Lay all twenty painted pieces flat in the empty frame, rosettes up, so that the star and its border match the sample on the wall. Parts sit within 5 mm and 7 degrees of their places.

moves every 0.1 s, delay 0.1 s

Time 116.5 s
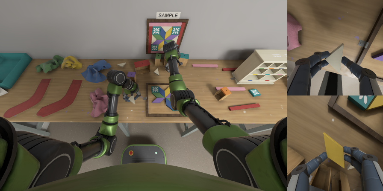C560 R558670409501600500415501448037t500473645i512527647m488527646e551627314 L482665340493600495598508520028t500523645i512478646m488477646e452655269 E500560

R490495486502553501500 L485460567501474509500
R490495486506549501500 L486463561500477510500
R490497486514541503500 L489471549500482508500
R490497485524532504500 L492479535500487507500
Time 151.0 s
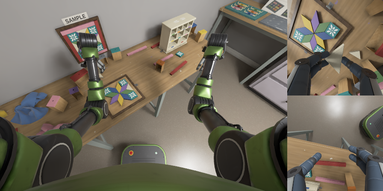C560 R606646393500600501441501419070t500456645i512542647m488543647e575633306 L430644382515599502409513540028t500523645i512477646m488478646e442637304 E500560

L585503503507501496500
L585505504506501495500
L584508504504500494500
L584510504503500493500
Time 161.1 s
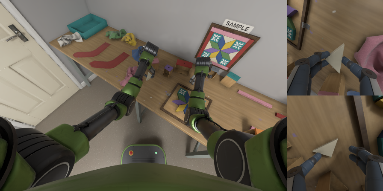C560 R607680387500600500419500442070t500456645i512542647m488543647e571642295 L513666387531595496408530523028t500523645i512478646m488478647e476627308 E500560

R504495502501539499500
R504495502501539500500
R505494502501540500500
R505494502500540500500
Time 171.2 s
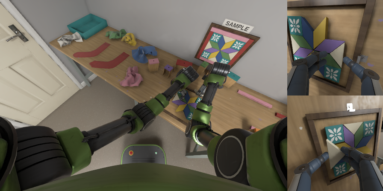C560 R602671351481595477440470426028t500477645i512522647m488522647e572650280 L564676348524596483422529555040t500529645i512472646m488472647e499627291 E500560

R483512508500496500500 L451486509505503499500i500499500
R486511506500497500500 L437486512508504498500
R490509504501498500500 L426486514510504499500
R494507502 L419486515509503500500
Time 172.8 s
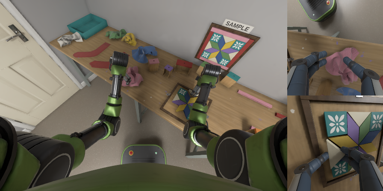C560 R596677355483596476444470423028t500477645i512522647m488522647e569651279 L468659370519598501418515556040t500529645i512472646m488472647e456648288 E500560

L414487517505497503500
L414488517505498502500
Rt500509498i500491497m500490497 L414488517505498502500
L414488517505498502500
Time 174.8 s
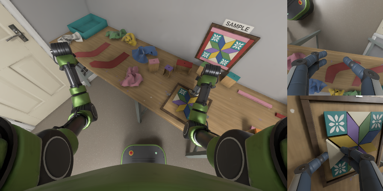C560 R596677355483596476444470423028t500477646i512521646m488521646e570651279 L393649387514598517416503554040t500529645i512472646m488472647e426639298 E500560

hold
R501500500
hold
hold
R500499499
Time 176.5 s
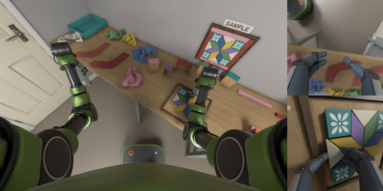C560 R596682354484596476445471422028t500477646i512521646m488521646e569652277 L393649387514598517416503554040t500529645i512472646m488472647e426639298 E500560

hold
hold
R500499499t500506499i500496499m500495499 L496497503t500499500m500502500
Rt500501500i500499500m500499500 L490494507t500496499i500503500m500504499
R499499498t500499500i500501500m500501500 L479494515501500501500t500499500i500500501m500502500
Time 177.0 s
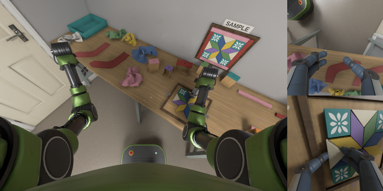C560 R596682354484596476445471422028t500477646i512521646m488522646e569652277 L393649387514598516416503554040t500529645i512472646m488472647e426639299 E500560

R498499496t500498500i500503500m500503500 L471496521t500495499i500503500m500504499
R497499495t500497500i500504500m500504500 L471499520t500501500i500500501m500499500
Rt500495500i500506500m500505500 L478500516501500501500t500501501i500501500
R499498497t500496499m500505500 L487500508
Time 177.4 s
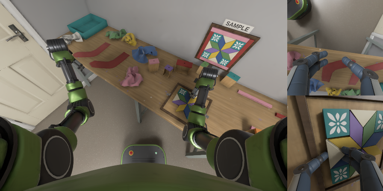C560 R596682354484596476445471422032t500474646i512524647m488524646e568652276 L387648392513598517416502554035t500526645i512473647m488475646e422634303 E500560

R500497498i500503500m500503500
R500494499
R501490500
R501483500
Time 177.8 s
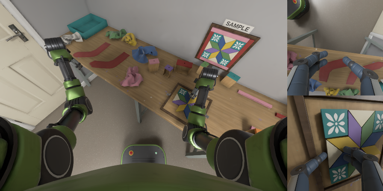C560 R595681353484596476445471422041t500470645i512528647m488528647e568653276 L382648395512598517416501554037t500528646i512473647m488473646e421632305 E500560

R501478500
R500472500502500498500
R500466500505500496500
R500458500509500494500
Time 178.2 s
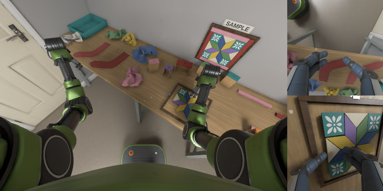C560 R595675353485596476444472422041t500470645i512528647m488528647e569652278 L382648395512598518416501554037t500528646i512473647m488473646e421632304 E500560

R500451499513500492500
R500449499514500491500
R500452499514500490500
R500462499511500492500
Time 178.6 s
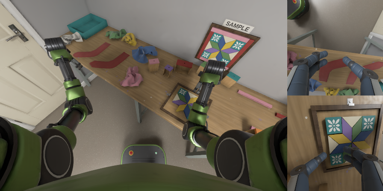C560 R595660354493599489443486419041t500470645i512528647m488528647e568652278 L382648395512598518416501554037t500528646i512473647m488473646e421632305 E500560

R500473499508500494500
R500485499
hold
hold
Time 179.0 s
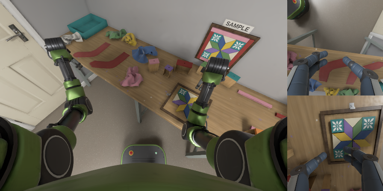C560 R596650354501600499442500419041t500470645i512528647m488528647e567652278 L382648395512598518416501554037t500528646i512473647m488473646e421632305 E500560

hold
hold
B500499497
B501497491
B501494483
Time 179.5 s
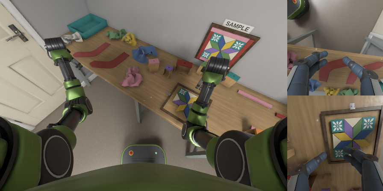C560 R596649354501600499442500419041t500470645i512528647m488528647e568652278 L382648395512598518416501554037t500528646i512473647m488473646e421632305 E500560

B501492476
B501490469
B502487463
B502485456
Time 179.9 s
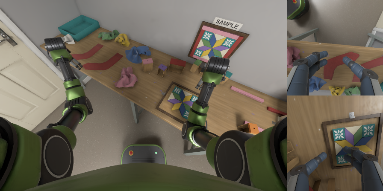C560 R596649354501600499442500419041t500470645i512528647m488528647e568652278 L382648395512598518416501554037t500528646i512473647m488473646e421632305 E500560

B502483450
B502482445
B502479440
B502478434
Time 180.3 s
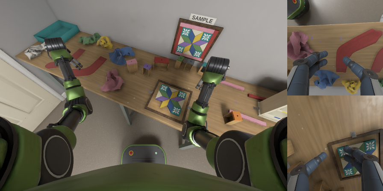C560 R596649354501600499442500419041t500470645i512528647m488528647e568652278 L382648395512598518416501554037t500528646i512473647m488473646e421632304 E500560

B502476429
L502498499 B503475425
B503473422
B503473419
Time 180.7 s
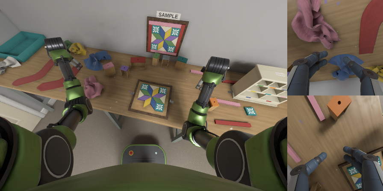C560 R596649354501600499442500419041t500470645i512528647m488528647e571652277 L382648395512598517416501554037t500528646i512473647m488473646e425632307 E500560

B502472416
B502471414
B502470413
B502470412
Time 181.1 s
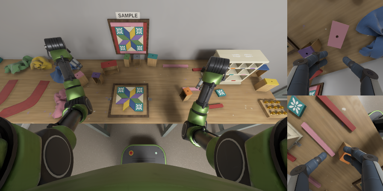C560 R596649354501600499442500419041t500470645i512528647m488528647e568652278 L382648395512598517416501554037t500528646i512473647m488473646e421632304 E500560

B502470412
B503471412
B503471413
B503471414
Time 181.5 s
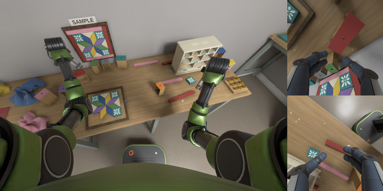C560 R595649354501600499442500419041t500470645i512528647m488528647e567652278 L382648395512598517416501554037t500528646i512473647m488473646e420632304 E500560

B502472417
B502473419
B502474422
B503475426
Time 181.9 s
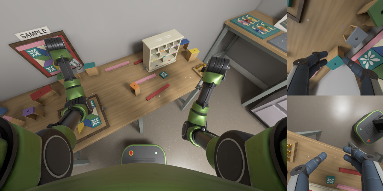C560 R595649354501600499442500419041t500470645i512528647m488528647e567652278 L382648395512598517416501554037t500528646i512473647m488473646e420632304 E500560

B502476430
B502478434
B502480439
B503482445
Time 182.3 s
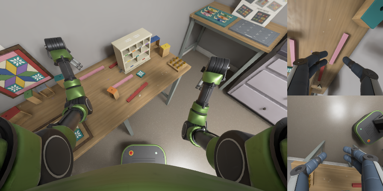C560 R595649354501600499442500419041t500470645i512528647m488528647e570652277 L382648395512598517416501554037t500528646i512473647m488473646e423632306 E500560

B502483451
B502485457
B501488464
B501490470
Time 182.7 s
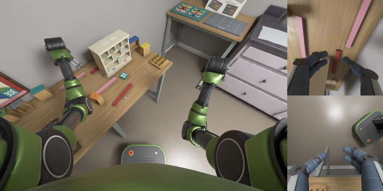C560 R595649354501600499442500419041t500470645i512528647m488528647e569652277 L382648395512598517416501554037t500528646i512473647m488473646e422632306 E500560

B501492477
B501495484
B501497491
hold
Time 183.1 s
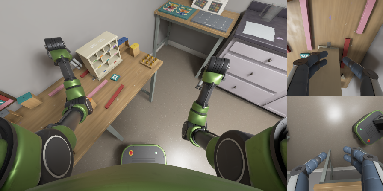C560 R595649354501600499442500419041t500470645i512528647m488528647e567652279 L382648395512598518416501554037t500528646i512473647m488473646e420632305 E500560

hold
hold
hold
hold
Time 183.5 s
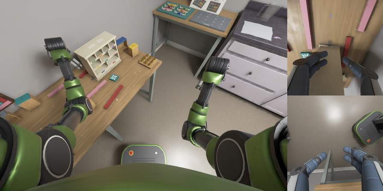C560 R596649354501600499442500419041t500470645i512528647m488528647e568652278 L382648395512598518416501554037t500528646i512473647m488473646e421632305 E500560

hold
L497504502
L493510505
L487522510500499500500
L482533514
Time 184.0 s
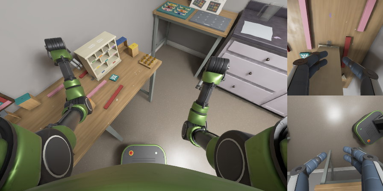C560 R595649354501600499442500419041t500470645i512528647m488528647e567652279 L381649396512598517416501554037t500528646i512473647m488473646e420631305 E500560

L479545517500498501500
L477552518
L479551516500498501500
L482546513
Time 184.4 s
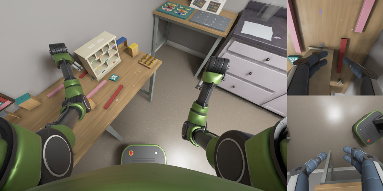C560 R596649354501600499442500419041t500470645i512528647m488528647e567652279 L376660401512598517415501553037t500528646i512473647m488473646e418629306 E500560

L488536508
L493526505501499501500
L497515502
L499507500
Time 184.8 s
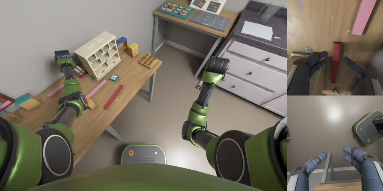C560 R596649354501600499442500419041t500470645i512528647m488528647e568652278 L370676405511598517415501552037t500528646i512473647m488473646e416626308 E500560

hold
L500500499
hold
hold
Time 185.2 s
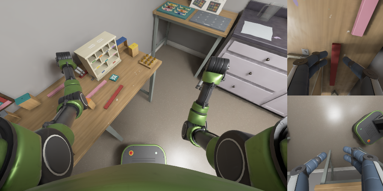C560 R596649354501600499442500419041t500470645i512528647m488528647e567652278 L370678406511598518414500552037t500528646i512473647m488473646e416626308 E500560

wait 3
L501498499
hold
hold
L500504497
L499510496501500500500
L499515496
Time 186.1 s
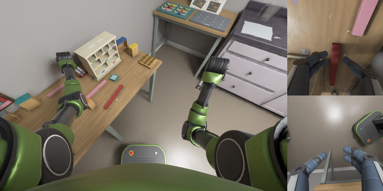C560 R596649354501600499442500419041t500470645i512528647m488528647e567652278 L370678406511598518414500552037t500528646i512473647m488473646e416626308 E500560

L499516497
L500513498
L500509498
L500505499
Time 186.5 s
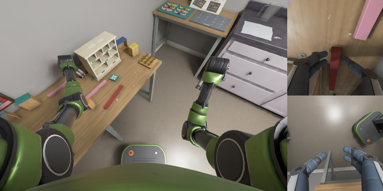C560 R596649354501600499442500419041t500470645i512528647m488528647e567652278 L369683405511598518414500552037t500528646i512473647m488473646e416627308 E500560

hold
hold
hold
Lt500495500i500504500m500504500
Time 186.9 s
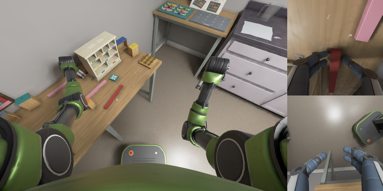C560 R596649354501600499442500419041t500470645i512528647m488528647e567652279 L369685405511598518414500552037t500528646i512473647m488473646e416627308 E500560

Lt500494500i500505500
Lt500494499i500505500m500504500
Lt500494499i500505500m500504500
Lt500494500i500505500m500504500
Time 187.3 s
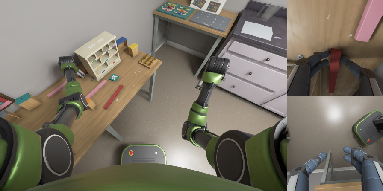C560 R596649354501600499442500419041t500470645i512528647m488528647e567652279 L369685405511598518414500552028t500522646i512477647m488477646e416627308 E500560

Li500505500m500504500
Lt500501500i500501500m500504500
L501499499t500498499i500502499m500501500
Lt500494498i500505499m500503499
Lt500489496i500507498m500505498
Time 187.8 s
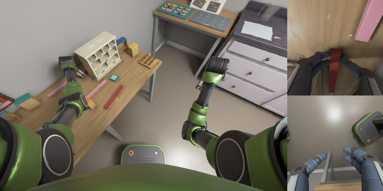C560 R596649354501600499442500419041t500470645i512528647m488528647e567652279 L369685405511598518414500552023t500520646i512480647m488480647e416627308 E500560

Lt500489496i500508498m500506498
Lm500507498
Lt500491497i500509497
hold
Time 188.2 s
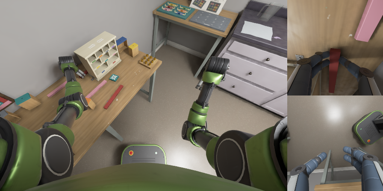C560 R596649354501600499442500419041t500470645i512528647m488528647e567652278 L369685405511598518414500552020t500517645i512480647m488480646e416627308 E500560

L500498498
L498498495
L495498490
L491498483
L486498476
L481499466
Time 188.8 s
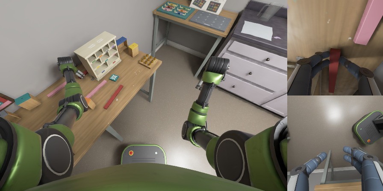C560 R596649354501600499442500419041t500470645i512528647m488528647e567652278 L368684403511598518414500552020t500517645i512480647m488480646e416629306 E500560

L476499458
L473499453
L473499451
L475499450
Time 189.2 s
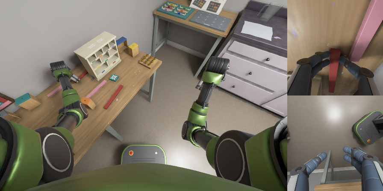C560 R596649354501600499442500419041t500470645i512528647m488528647e567652278 L360684391511598519414500552020t500517645i512480647m488480646e414635297 E500560

L478500447
L481500445
L483500445
L485499450
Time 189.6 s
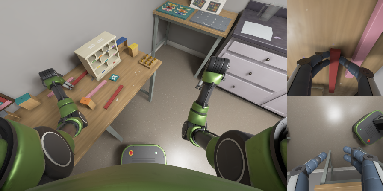C560 R596649354501600499442500419041t500470645i512528647m488528647e568652279 L353685374511598519414500552020t500517645i512480647m488480646e414642287 E500560

L486499458
L489500468
L491501478
L494500486
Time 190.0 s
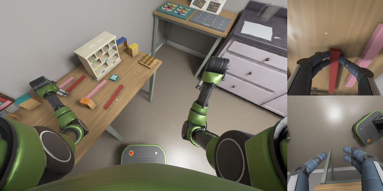C560 R596649354501600499442500419041t500470645i512528647m488528647e568652279 L348685361511598519414499552020t500517645i512480647m488480646e415646278 E500560

L497500492
L499500495
hold
hold
